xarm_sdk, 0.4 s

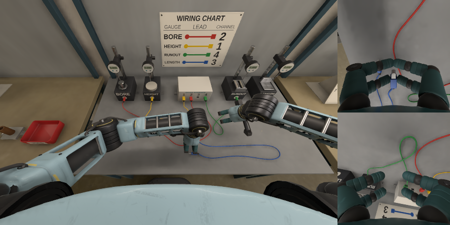R 426 -300 111, 41 -7 -91, -15 98 -14, 29, tips 19 -23 109, 19 23 109, -19 23 109, -19 -23 109. L 316 -97 42, 0 0 -100, 100 -1 0, 0, tips 19 6 109, 19 -7 110, -19 -13 109, -19 13 109. Base. Head 0 57. Camera 123 -3 617, 54 0 -84, 0 -100 0
right.set_servo_cartesian([425.5, -300.3, 111.3, -171.2, 23.2, -167.9])
right.set_gripper_position(223)
right.move_thumb(18.6, -22.7, 108.8)
right.move_index(18.6, 22.8, 109.1)
right.move_middle(-18.6, 22.6, 108.9)
right.move_ring(-18.6, -22.6, 109.3)
left.set_servo_cartesian([315.7, -97.4, 42.3, -179.9, 0.1, 89.4])
left.set_gripper_position(0)
left.move_thumb(18.6, 5.8, 109.3)
left.move_index(18.6, -6.6, 109.9)
left.move_middle(-18.6, -13.1, 108.9)
left.move_ring(-18.6, 12.8, 108.8)
base.move(0.0, 0.0, 0.0)
head.move(-0.1, 57.3)

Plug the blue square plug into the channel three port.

right.set_servo_cartesian([421.7, -228.2, 111.6, -176.0, 24.0, -168.8])
right.set_gripper_position(222)
right.move_thumb(18.6, -22.5, 108.7)
right.move_index(18.6, 22.8, 109.2)
right.move_middle(-18.6, 22.4, 108.9)
right.move_ring(-18.6, -23.3, 109.1)
left.set_servo_cartesian([360.0, -64.3, 53.2, -192.3, 6.5, 69.2])
left.move_thumb(18.6, 4.7, 108.3)
left.move_index(18.6, -3.8, 107.9)
left.move_middle(-18.6, -11.3, 107.9)
left.move_ring(-18.6, 10.6, 107.7)
base.move(0.1, 0.0, 0.0)
head.move(-0.2, 57.2)
